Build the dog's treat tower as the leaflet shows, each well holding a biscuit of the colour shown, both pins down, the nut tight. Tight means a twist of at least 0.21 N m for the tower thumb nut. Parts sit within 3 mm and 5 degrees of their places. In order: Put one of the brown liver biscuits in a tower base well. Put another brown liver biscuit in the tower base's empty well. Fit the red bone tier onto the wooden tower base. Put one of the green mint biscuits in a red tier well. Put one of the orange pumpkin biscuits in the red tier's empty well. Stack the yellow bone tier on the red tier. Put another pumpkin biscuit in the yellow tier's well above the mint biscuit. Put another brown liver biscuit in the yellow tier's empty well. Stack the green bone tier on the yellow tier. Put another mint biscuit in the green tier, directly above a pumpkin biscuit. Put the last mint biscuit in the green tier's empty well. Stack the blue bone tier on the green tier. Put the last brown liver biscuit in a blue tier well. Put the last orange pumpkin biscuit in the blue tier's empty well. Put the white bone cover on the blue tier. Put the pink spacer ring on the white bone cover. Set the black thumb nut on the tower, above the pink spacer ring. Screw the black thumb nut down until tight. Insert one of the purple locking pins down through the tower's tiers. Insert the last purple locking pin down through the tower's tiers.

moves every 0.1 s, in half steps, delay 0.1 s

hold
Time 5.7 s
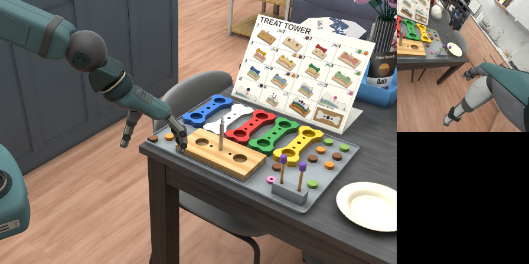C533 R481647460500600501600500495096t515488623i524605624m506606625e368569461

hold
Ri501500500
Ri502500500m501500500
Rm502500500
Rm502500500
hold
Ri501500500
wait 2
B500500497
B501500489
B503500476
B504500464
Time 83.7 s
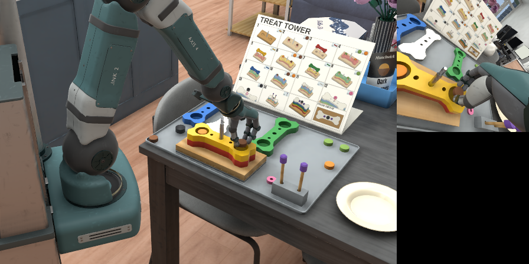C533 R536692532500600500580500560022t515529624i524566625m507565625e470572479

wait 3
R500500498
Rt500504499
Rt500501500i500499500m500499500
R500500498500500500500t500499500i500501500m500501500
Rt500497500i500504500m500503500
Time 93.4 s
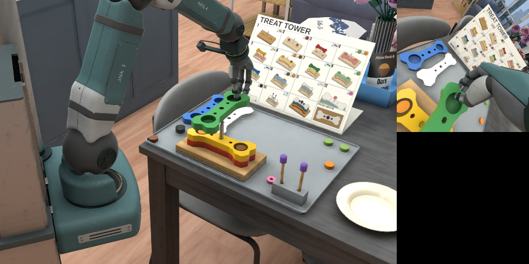C533 R534671562498598480553518583009t515535624i523559625m506559624e471574487

R510502496502508502500
R510502496502510502500
R508502496502508502500
R506500498502506502500
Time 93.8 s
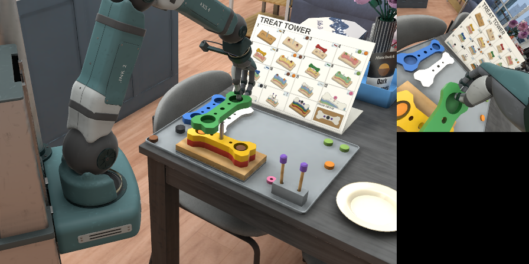C533 R536672561495598482558517580009t515535624i523559625m506559624e472574488

R504500498502504500500
hold
R500510498
R500522500
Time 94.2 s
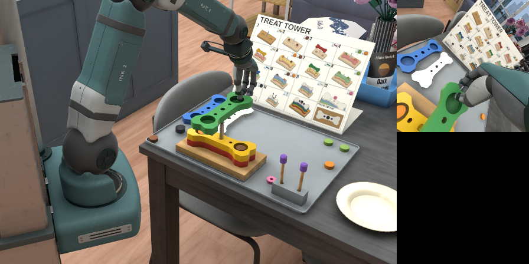C533 R537672561495598483559516579009t515535624i523559625m506559624e472574488

R500530500
R500534500t501519493i499489496m500491497
R500530500
R500524500
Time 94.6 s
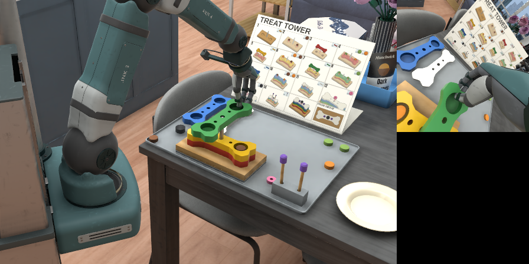C533 R537679561495598483559517579009t515535624i523558625m506559625e474576490

hold
R500504498
hold
hold
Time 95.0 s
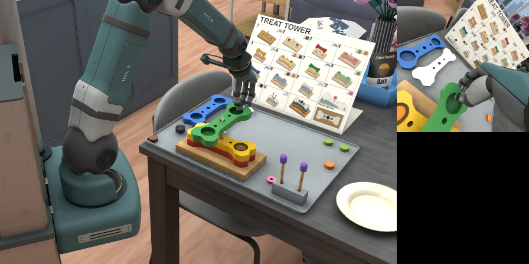C533 R537681561495598483559516579009t515535624i524558625m507558625e475576491

hold
R500514500
R500528500
R500538500
R500538500
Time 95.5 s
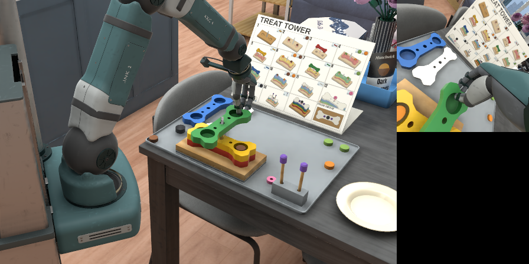C533 R537684561495598483559517579009t515535624i524558625m507558625e476577492

R500530500498500502500
R500522500496500504500
hold
R500502500
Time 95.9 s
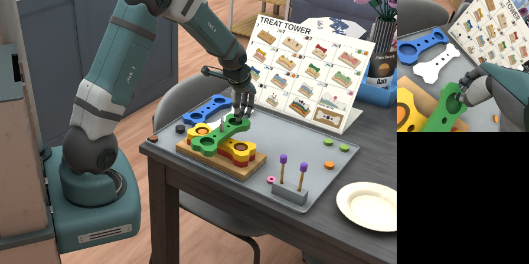C533 R537691561494598482559518579009t515535624i524558625m507558625e479580495

hold
hold
hold
R500500500t500510497i499495498m499496498
Rt500499500i500499500m500499500
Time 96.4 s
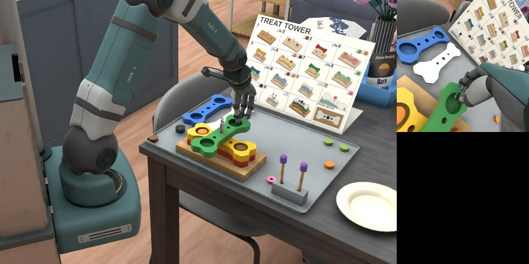C533 R537692561493598482559519578009t515535624i524558625m507558625e479580495

Rt500498500i500502500m500502500
Rt500496500i500504500m500504500
Rt500492500i500510500m500511500
Rt500491500i500510500
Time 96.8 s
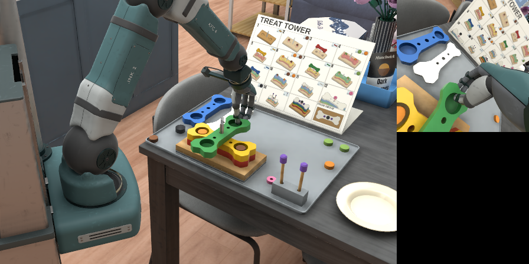C533 R537692561493598481559519578016t515531624i524562625m507561625e479580495

Rt500495500i500506500m500506500
hold
R500500502504500496500t500490500i500509500m500510500
R502502502508502492500t500489500i500511500m500511500
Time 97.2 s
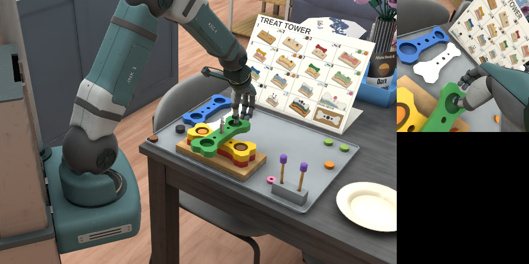C533 R537692561493598481559519578030t515525624i524569625m507569625e479580495

R508504498512504491500
R516504491512508493500
R523502477510512494500
R528502459506516498500
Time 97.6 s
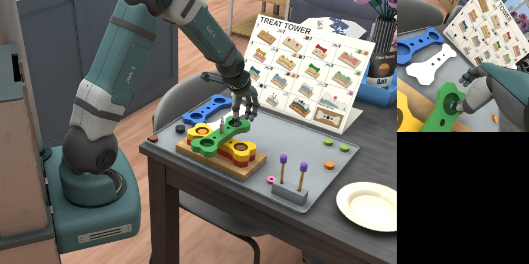C533 R539693561499599490563509577051t515514624i524580625m507580625e479579494

R527502445504518502500
R519500437502518502500
R509498434502518502500
R499498436502516502500
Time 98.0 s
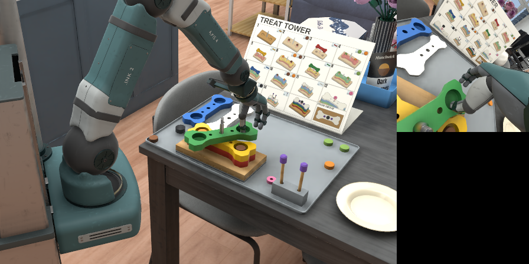C533 R544693549497600493573507568052t515514624i524580625m507580625e479578489

R493500442502514502500
R490502451502510502500
R490500463500508502500
R489500471500506502500
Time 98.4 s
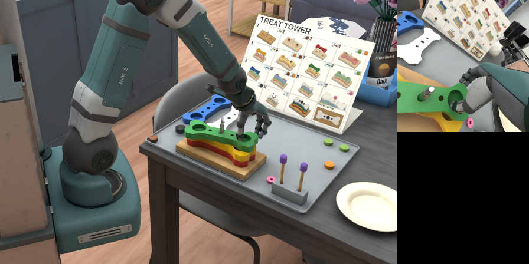C533 R542693538495600495579507561052t515514624i524580625m507580625e476575484

R493500482
hold
R500500498500500500500
hold
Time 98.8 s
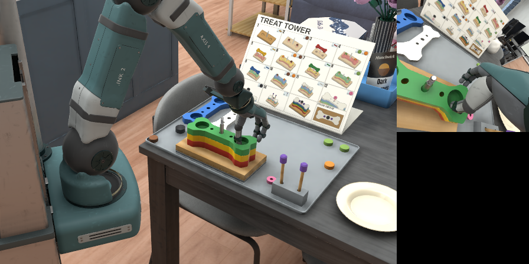C533 R540693535494600496580507559052t515514624i524580625m507580625e475574482

hold
hold
R502480502
R508460504t500506500i500495500m500495500
R529458513500502498500
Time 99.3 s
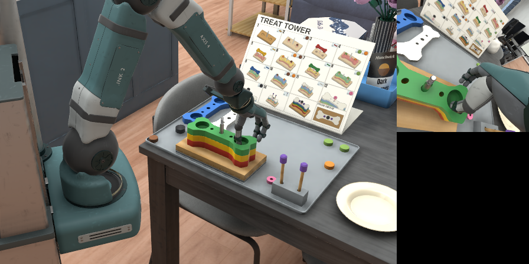C533 R541691535494600496580507559052t515514624i524580625m507580625e474573481

R555472523i500495500m500495500
R577496532502504498500i500499500m500499500
R586516534502506498500t500508499i500496499m500496499
R590528534502504498500t500501500i500498500m500499500
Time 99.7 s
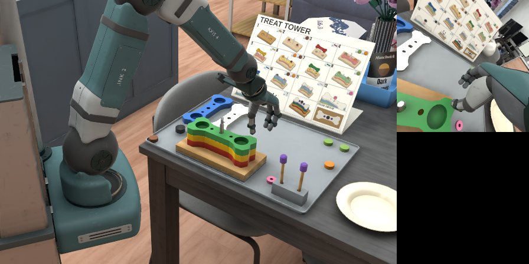C533 R551685540495600496581506558041t515519624i524575625m507575625e477575483

R590530536502504496500t500506499i500496499m500496499
R590530536502504496500t500497501i500501501m500501501
R590528534502504496500
R590530534502504496500
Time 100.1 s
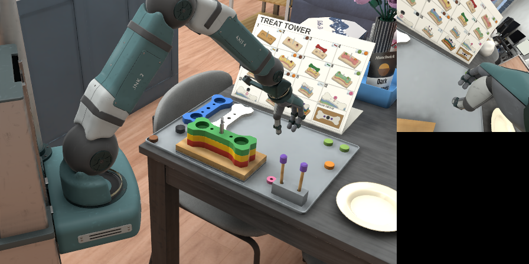C533 R570691548496600497583505555033t515524624i524572625m507572625e492585491

R590530534502504496500
R590530536502504496500
R588530534502502494500
R583528532502502494500
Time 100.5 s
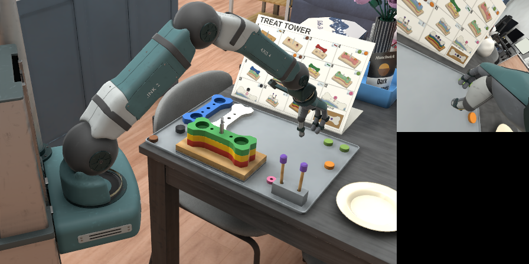C533 R587697555497600498584504553039t515521625i524574626m507574626e504599497

R573524528
R549526518502502496500
R526526509
R510516502
